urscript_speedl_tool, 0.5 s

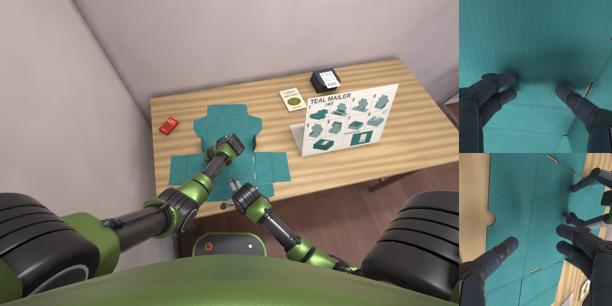R 20 895 263, -23 75 63, -25 -67 70, 46, tips 0 -30 145, 12 33 147, -12 33 147. L -54 946 423, 2 98 18, -100 3 -3, 47, tips 0 33 146, 12 -32 147, -12 -31 147. Base. Head 0 64. Camera 1747, 0 90 44, 100 0 0

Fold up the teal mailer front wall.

speedl(in_tool([-0.002, 0.005, -0.001, 0.00, 0.00, 0.00]), a=5) # right
rq_move(154) # right
set_thumb([0.000, -0.016, 0.003]) # right
set_index([0.000, 0.000, 0.000]) # right
set_middle([0.000, 0.000, 0.000]) # right
speedl(in_tool([-0.001, 0.000, 0.001, 0.00, 0.00, 0.00]), a=5) # left
rq_move(145) # left
set_thumb([0.000, -0.002, 0.000]) # left
set_index([0.000, 0.000, 0.000]) # left
set_middle([0.000, 0.000, 0.000]) # left
set_base([0.000, 0.000, 0.000])
set_head([0.00, 0.00])
